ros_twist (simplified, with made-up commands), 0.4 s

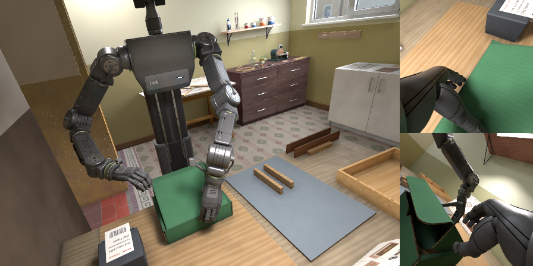R 407 -207 972, 38 47 -80, 51 61 60, 38, tips 12 14 104, 17 64 105, 3 65 105, -11 65 102, -23 67 92. L 524 -41 909, -55 -10 -83, -78 41 47, 81, tips 12 12 103, 17 -89 104, 3 -90 106, -11 -90 102, -23 -87 86. Base. Camera 1050 -178 1442, -86 27 -43, 35 93 -13

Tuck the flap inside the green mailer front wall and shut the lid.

right_twist: {linear: {x: -0.197, y: 0.061, z: 0.041}, angular: {x: -0.20, y: 0.22, z: -0.53}}
right_gripper: {position: 0.038}
right_thumb: {thumb_x: 0.000, thumb_y: 0.000, thumb_z: 0.000}
right_index: {index_x: 0.000, index_y: 0.000, index_z: 0.000}
right_middle: {middle_x: 0.000, middle_y: 0.000, middle_z: 0.000}
right_ring: {ring_x: 0.000, ring_y: 0.000, ring_z: 0.000}
right_little: {little_x: 0.000, little_y: 0.000, little_z: 0.000}
left_twist: {linear: {x: -0.002, y: 0.001, z: 0.001}, angular: {x: 0.00, y: 0.00, z: 0.00}}
left_gripper: {position: 0.081}
left_thumb: {thumb_x: 0.002, thumb_y: -0.001, thumb_z: 0.001}
left_index: {index_x: 0.000, index_y: 0.000, index_z: 0.000}
left_middle: {middle_x: 0.000, middle_y: 0.000, middle_z: 0.000}
left_ring: {ring_x: 0.000, ring_y: 0.000, ring_z: 0.000}
left_little: {little_x: 0.000, little_y: 0.000, little_z: 0.000}
cmd_vel: {linear: {x: 0.000, y: 0.000}, angular: {z: 0.000}}
